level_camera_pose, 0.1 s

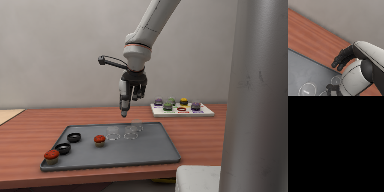R -79 235 785, -12 99 6, -6 -6 100, 54, tips 21 29 176, 34 104 178, 9 104 178, -14 57 94, -30 55 85. Base. Camera 1143, 0 22 97, 100 0 0
R480559446488599506494494600054t500500500i500500500m500500500r500500500l500500500 B500500500

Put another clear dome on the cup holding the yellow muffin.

R473563438487599505491494599054m500501500
